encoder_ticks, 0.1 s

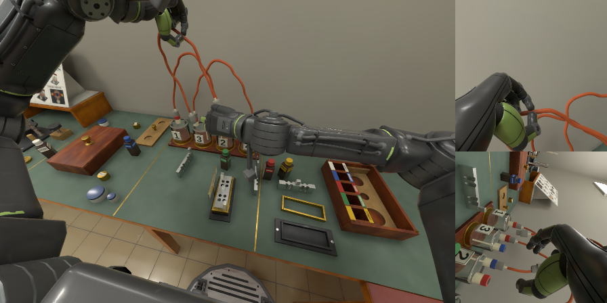R joints 93 19 -87 115 30 -50 1, 490 124 236, 88 16 -44, -14 99 8, 53, tips 15 13 125, 24 81 125, 6 81 125, -10 40 66, -21 39 60. L joints 108 58 -66 108 60 -68 41, 553 236 441, 63 -6 -77, -76 16 -63, 0, tips 18 -34 107, 19 -52 109, 7 -45 63, -10 -43 56, -22 -41 51. Torso joints 319. Base. Head 13 45. Camera 102 19 510, 69 15 -71, 22 -98 0
3103,2265,1062,3352,2385,1476,2058,53,15,13,125,24,81,125,6,81,125,-10,40,66,-21,39,60,3276,2703,1300,3274,2729,1279,2519,0,18,-34,107,19,-52,109,7,-45,63,-10,-43,56,-22,-41,51,319,0,0,2048,2191,2560

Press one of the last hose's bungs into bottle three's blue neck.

3095,2160,1055,3271,2342,1450,2096,54,15,12,125,24,81,125,7,81,125,-10,41,66,-21,39,59,3268,2685,1292,3288,2636,1259,2611,0,18,-39,103,20,-44,104,7,-45,63,-10,-43,56,-21,-41,51,316,0,0,2048,2189,2560
